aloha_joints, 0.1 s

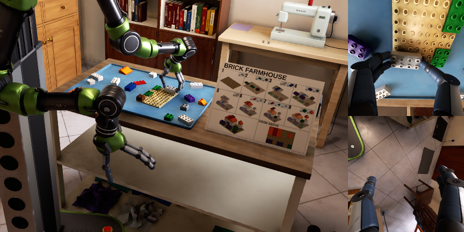R joints 1 -33 129 0 -105 0, 307 -226 122, 52 -2 -86, 86 -3 52, 126, tips 0 -75 146, 12 74 147, -12 74 147. L joints 41 19 65 -36 -99 -67, 390 572 39, 2 -1 -100, -91 42 -2, 57, tips 0 37 144, 12 -37 147, -12 -37 146. Torso joints 724. Base. Camera 439 -1109 817, -1 87 -49, 100 5 7
[0.717, 0.324, 1.127, -0.621, -1.731, -1.164, 0.45, 0.000, 0.037, 0.144, 0.012, -0.037, 0.147, -0.012, -0.037, 0.146, 0.024, -0.576, 2.253, 0.000, -1.832, 0.007, 1.00, 0.000, -0.075, 0.146, 0.012, 0.074, 0.147, -0.012, 0.074, 0.147, 0.724, 0.000, 0.000, 0.000]

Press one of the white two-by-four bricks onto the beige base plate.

[0.719, 0.326, 1.116, -0.620, -1.724, -1.162, 0.34, 0.000, 0.006, 0.135, 0.012, -0.011, 0.140, -0.012, -0.011, 0.140, 0.024, -0.576, 2.254, 0.000, -1.832, 0.008, 1.00, 0.000, -0.075, 0.146, 0.012, 0.074, 0.147, -0.012, 0.074, 0.147, 0.724, 0.000, 0.000, 0.000]
